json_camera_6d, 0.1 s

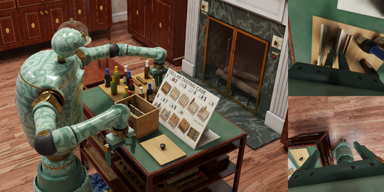R -94 247 1595, 0 86 52, -78 32 -53, 110. L 92 -76 2465, -1 86 51, -85 26 -45, 16. Base. Camera 2072, 0 -86 -51
{"right": {"position": [-0.094, 0.247, 1.595], "rotation": [0.622, 0.407, -0.668, -0.783, 0.320, -0.534], "gripper": 0.110}, "left": {"position": [0.092, -0.076, 2.465], "rotation": [0.520, 0.438, -0.733, -0.854, 0.259, -0.451], "gripper": 0.016}, "base": [0.000, 0.000, 0.000]}

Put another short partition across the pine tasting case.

{"right": {"position": [-0.094, 0.247, 1.595], "rotation": [0.622, 0.407, -0.668, -0.783, 0.320, -0.534], "gripper": 0.110}, "left": {"position": [0.092, -0.076, 2.465], "rotation": [0.520, 0.438, -0.733, -0.854, 0.260, -0.451], "gripper": 0.000}, "base": [0.000, 0.000, 0.000]}
